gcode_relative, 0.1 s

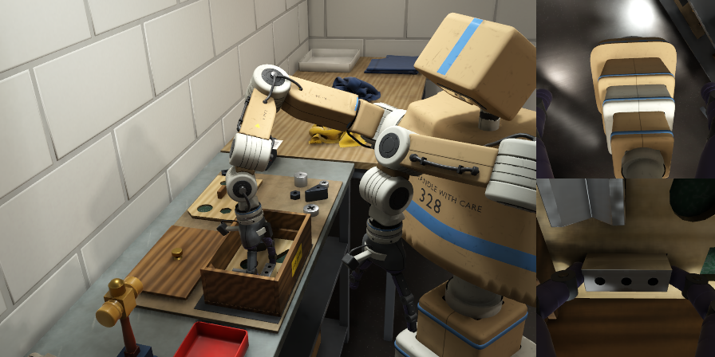R 401 -275 56, -10 14 -98, -81 -58 0, 65, tips 0 -40 146, 0 41 146. L 345 35 147, 0 0 -100, 0 -100 0, 126, tips 0 75 146, 0 -74 147. Camera 925 590 815, -48 -75 -45, -83 56 -6

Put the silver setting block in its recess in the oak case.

T1 G91 G1 X0.3 Y-0.4 Z-0.2 A0.0 B0.0 C0.0 S49.8
T1 M100 (thumb) 0.0 -17.9 8.6
T1 M100 (index) 0.0 24.2 15.9
